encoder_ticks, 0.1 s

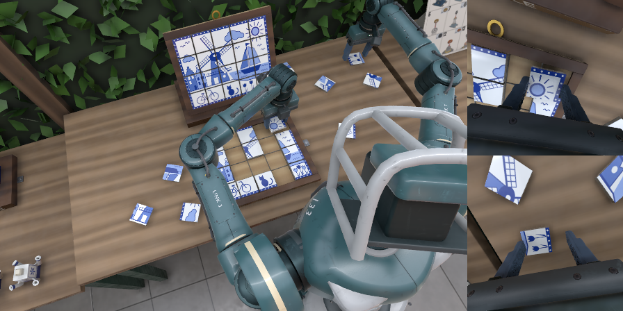R joints 89 50 -80 47 85 -97 10, 561 -480 43, -1 4 -100, 22 98 3, 69. L joints 92 1 -87 77 92 -94 -110, 449 -72 48, -1 0 -100, -11 -99 0, 54. Torso joints 269. Base. Camera 37 261 864, 40 -17 -90, -46 -89 -4
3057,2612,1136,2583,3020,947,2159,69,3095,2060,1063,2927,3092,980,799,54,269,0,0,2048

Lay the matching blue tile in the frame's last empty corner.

3052,2594,1140,2521,3009,963,2178,69,3091,2034,1061,2908,3083,987,771,46,269,0,0,2048
